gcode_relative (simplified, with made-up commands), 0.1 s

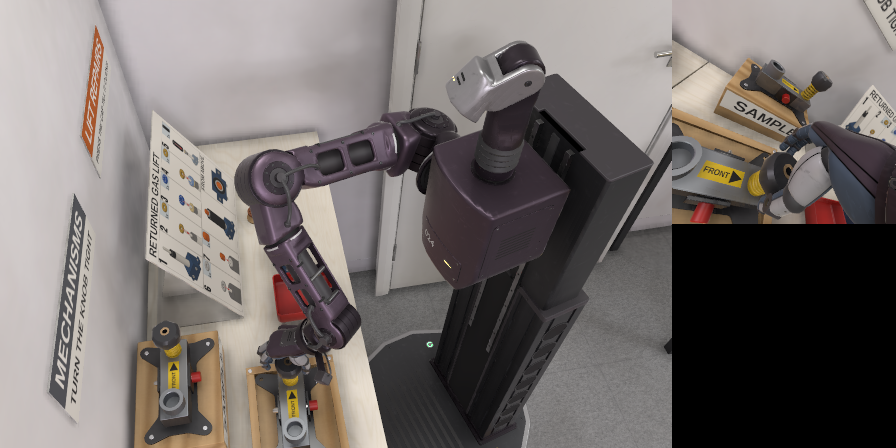R 423 -4 128, -1 -1 -100, 80 -60 -1, 59, tips 13 3 105, 20 75 105, 5 75 106, -8 33 54, -18 33 47. Base. Camera 541 494 1190, -25 -57 -78, -91 42 -1

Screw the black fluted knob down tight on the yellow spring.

G91 G1 X-1.8 Y0.5 Z-0.1 A0.3 B0.4 C10.3 S58.6
M100 (little) -0.1 -1.0 1.7
